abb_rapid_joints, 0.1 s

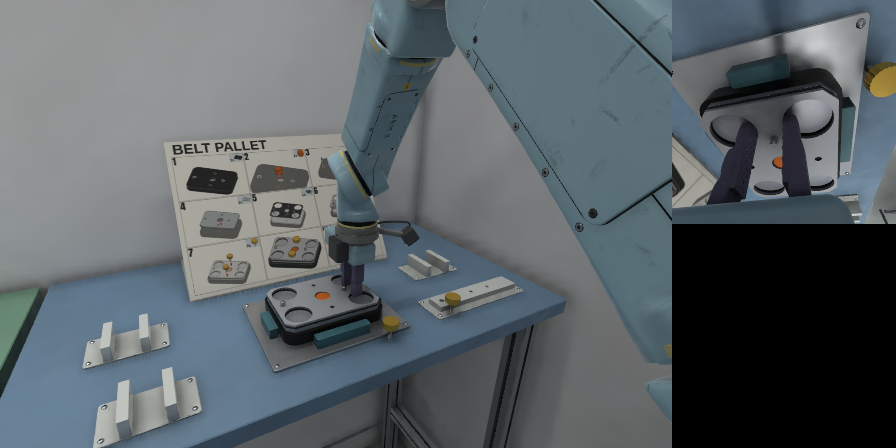R joints 10 44 -2 96 -10 46 -114, 597 -106 51, 0 0 -100, -100 1 0, 24. Torso joints 539. Base. Camera 135 170 361, 83 -43 -34, -46 -89 1
MoveAbsJ [10.0,43.8,-1.7,96.1,-10.3,46.4,-114.3], vmax, fine, tool0;
g_MoveTo 24.4;
Set_torso [538.8];
Set_base [0.0,0.0,0.0];

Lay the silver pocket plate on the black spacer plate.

MoveAbsJ [9.0,43.7,-3.2,96.8,-8.5,45.9,-115.6], vmax, fine, tool0;
g_MoveTo 39.4;
Set_base [0.0,0.2,0.0];
